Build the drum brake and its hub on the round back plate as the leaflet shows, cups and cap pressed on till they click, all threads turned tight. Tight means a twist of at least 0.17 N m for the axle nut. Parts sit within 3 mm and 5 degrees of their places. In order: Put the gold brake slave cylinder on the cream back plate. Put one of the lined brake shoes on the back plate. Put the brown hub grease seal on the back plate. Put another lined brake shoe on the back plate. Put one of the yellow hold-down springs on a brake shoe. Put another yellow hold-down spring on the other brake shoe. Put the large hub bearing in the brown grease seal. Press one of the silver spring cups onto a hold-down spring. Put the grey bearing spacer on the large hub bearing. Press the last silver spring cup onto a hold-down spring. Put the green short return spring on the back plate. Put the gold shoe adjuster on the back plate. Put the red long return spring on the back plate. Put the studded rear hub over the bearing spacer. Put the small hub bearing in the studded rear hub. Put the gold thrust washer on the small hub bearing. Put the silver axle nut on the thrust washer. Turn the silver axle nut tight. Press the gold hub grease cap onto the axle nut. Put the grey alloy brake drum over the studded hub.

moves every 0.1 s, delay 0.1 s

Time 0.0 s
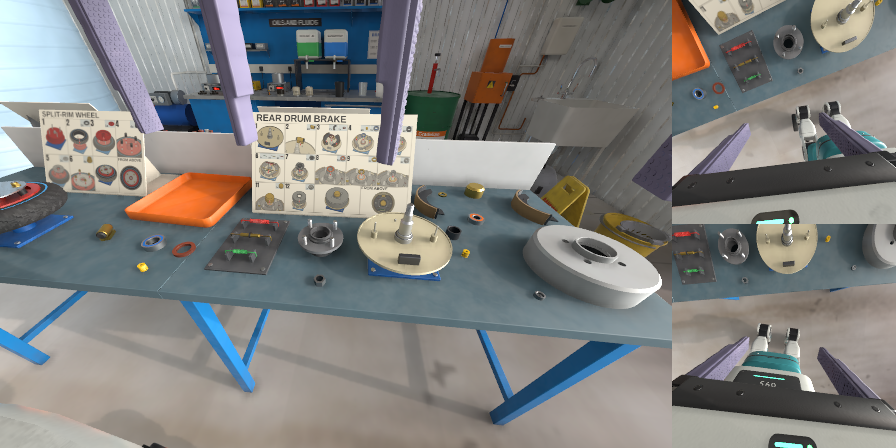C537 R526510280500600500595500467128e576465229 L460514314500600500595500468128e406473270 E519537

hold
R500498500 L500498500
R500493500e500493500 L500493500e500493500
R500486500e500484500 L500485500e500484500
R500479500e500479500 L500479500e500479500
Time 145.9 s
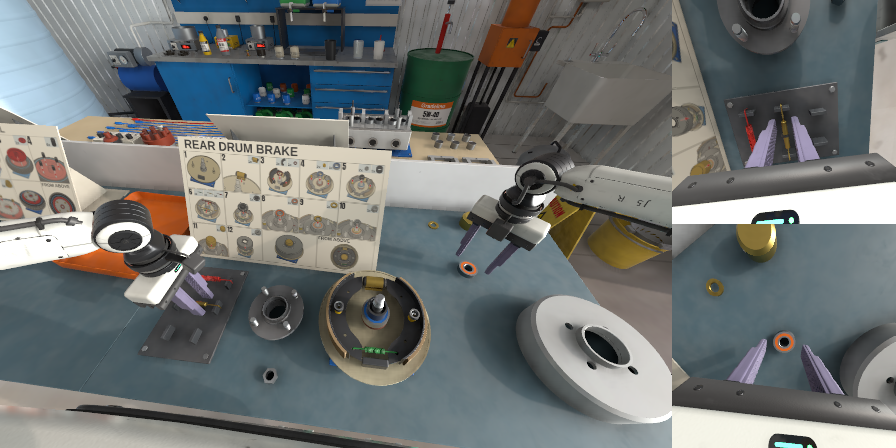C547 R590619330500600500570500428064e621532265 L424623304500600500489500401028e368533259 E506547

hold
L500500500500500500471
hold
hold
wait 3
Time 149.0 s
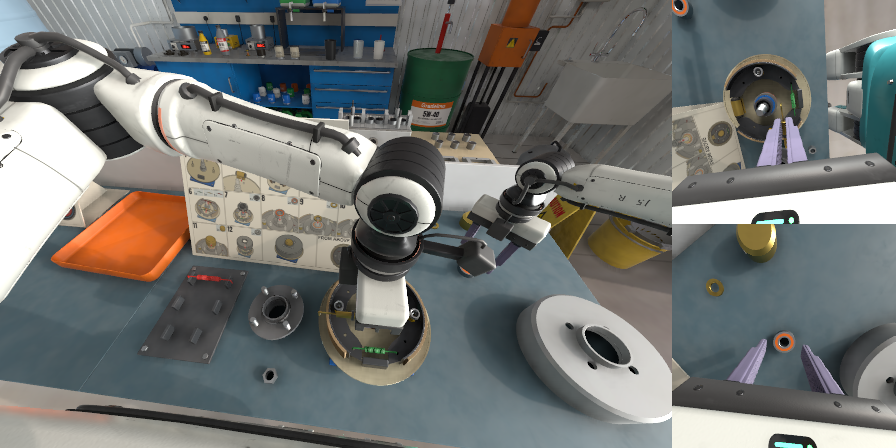C547 R590618330500600500569500428064e621531265 L515591283499600500490500401008e445516306 E506547

L517530497e518516500
L507525500e506512501
L502516501e501507501
L500508500
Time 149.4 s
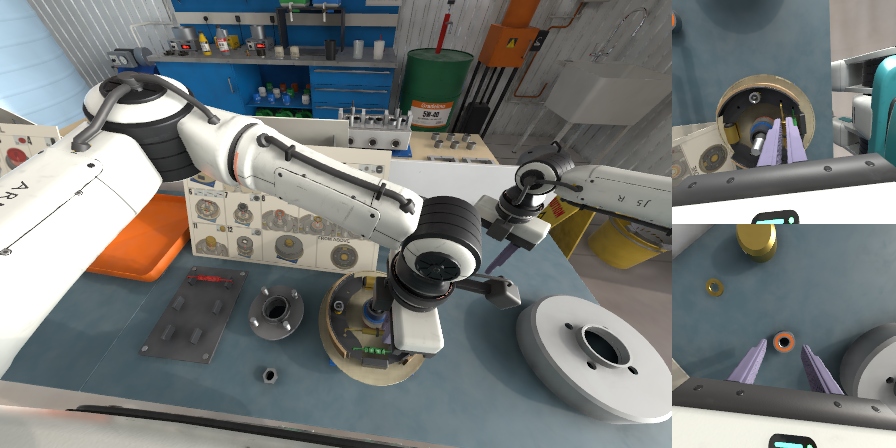C547 R590619330500600500570500428064e621532265 L524604281500600500490500401008e455522306 E506547

L500503500
hold
hold
L499501500
hold
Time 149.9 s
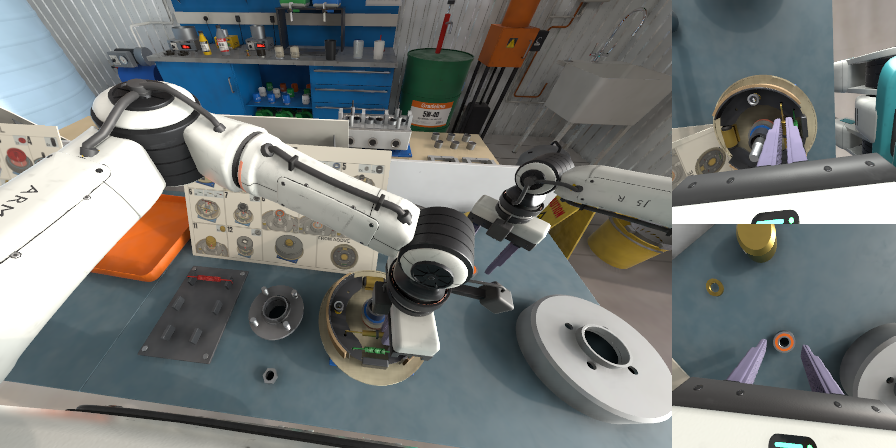C547 R590619330500600500570500428064e621532265 L525606281500600500490500401008e455523306 E506547

L499502500
L499503500
L500504500
L500505500
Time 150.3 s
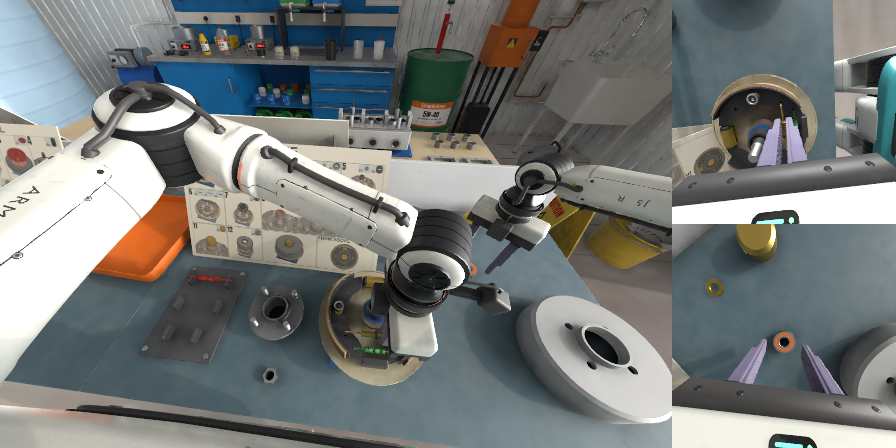C547 R590619330500600500569500428064e621532265 L524607281500600500490500401008e455523306 E506547

L500505500
L500504500
L500504500
L500505500
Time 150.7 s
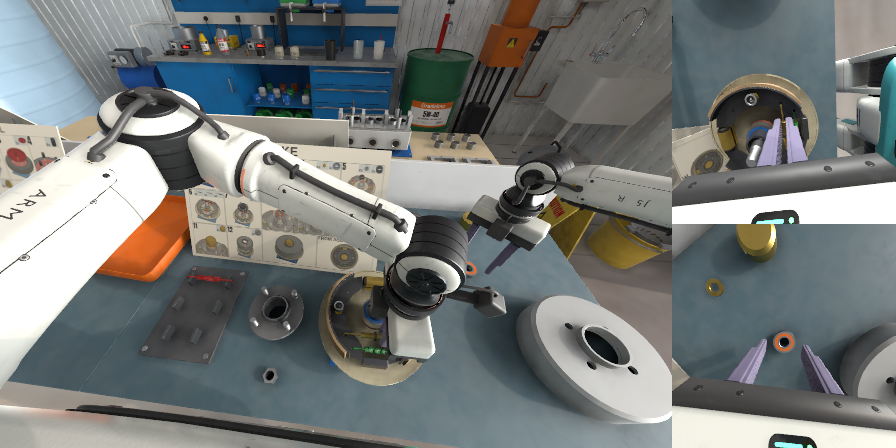C547 R590619330500600500569500428064e621532265 L524609281500600500490500401008e455524306 E506547

L500505500
L500504500
L500504500
L500506500
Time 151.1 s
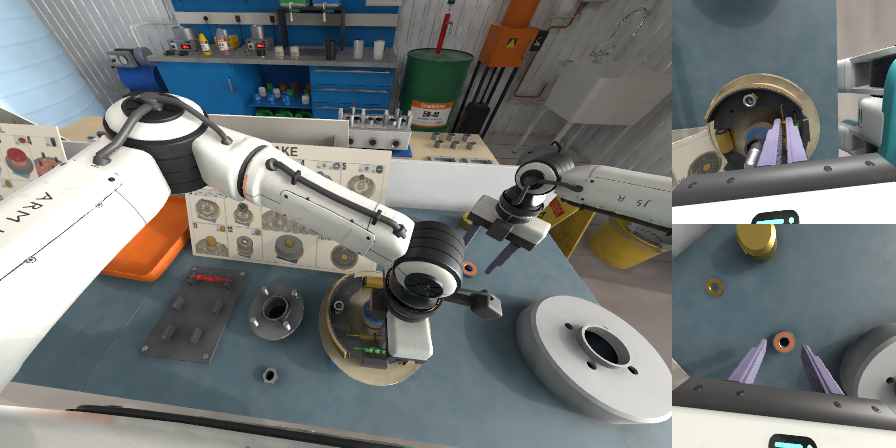C547 R590619330500600500569500428064e621532265 L524611281500600500490500401008e456526306 E506547

L500500500
hold
hold
hold
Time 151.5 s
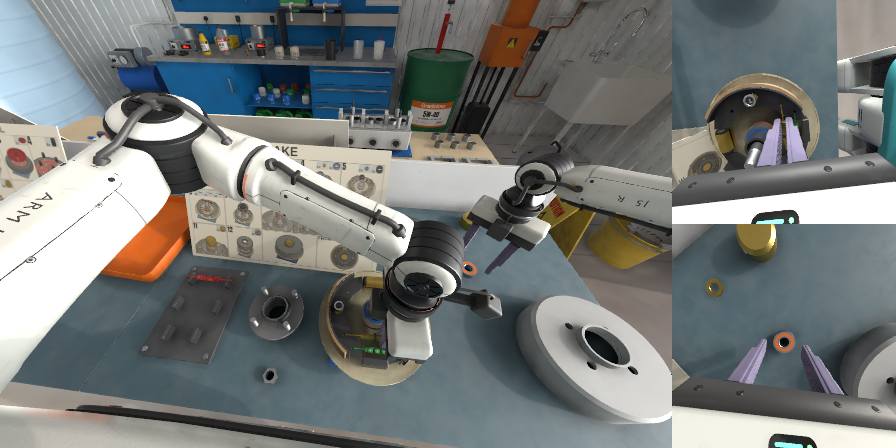C547 R590619330500600500569500428064e621532265 L524611281500600500490500401008e455526306 E506547

hold
hold
L500500500500500500510
L500500500500500500504
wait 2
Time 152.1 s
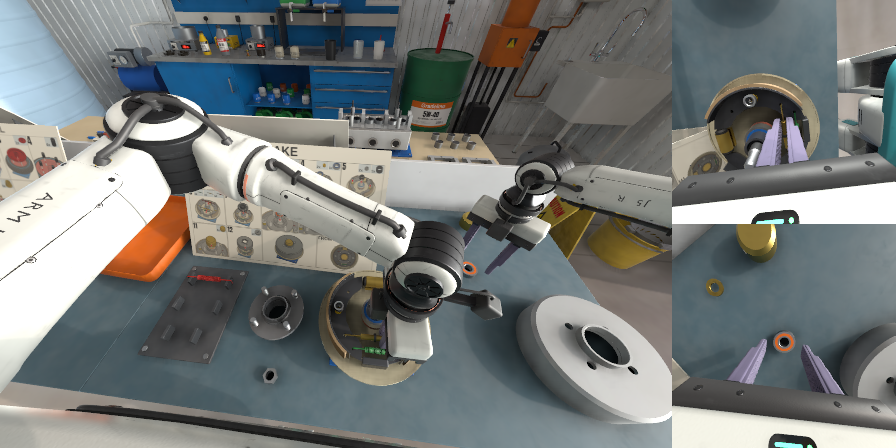C547 R590619330500600500570500428064e621532265 L524611282500600500490500401018e455526306 E506547

hold
hold
hold
L500495500
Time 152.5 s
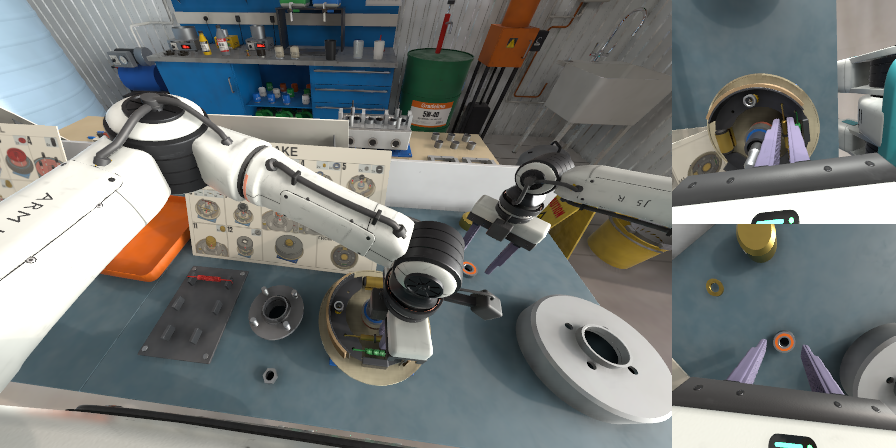C547 R590619330500600500569500428064e621532265 L524611281500600500490500401012e455526306 E506547

L500489500
L497479500
L493471499500500500517
L480469500
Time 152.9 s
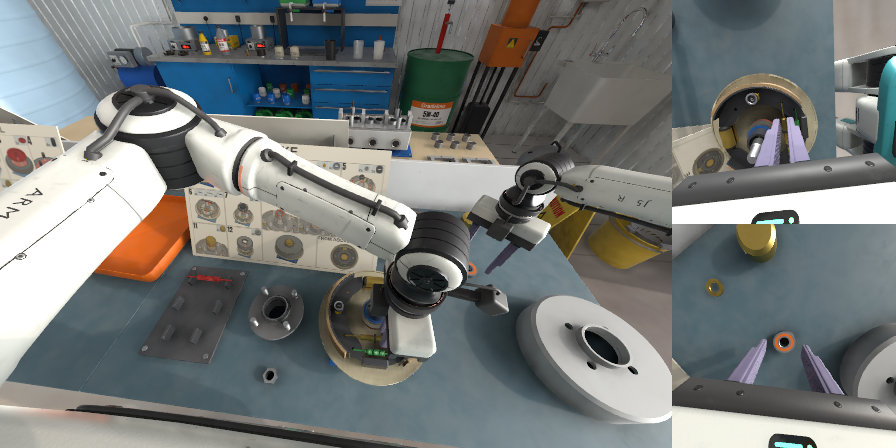C547 R590619330500600500569500428064e621532265 L524606281500600500490500401012e454523306 E506547

L464473499
L453480501e452486500
L449488502e447489497
L447494504
